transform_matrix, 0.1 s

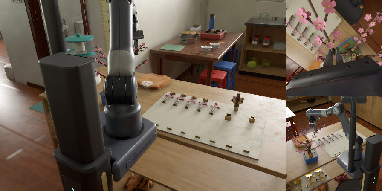R 483 214 1100, -9 -16 -98, -87 50 0, 10. Base. Camera -543 -474 1449, 76 48 -44, 52 -85 -3
matrix: -0.492 -0.866 -0.090 0.483 -0.851 0.500 -0.161 0.214 0.184 -0.002 -0.983 1.100; gripper: 0.010
base: 0.000 0.000 0.000

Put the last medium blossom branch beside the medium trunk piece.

matrix: -0.260 -0.964 -0.058 0.489 -0.940 0.266 -0.215 0.257 0.223 -0.001 -0.975 1.106; gripper: 0.000
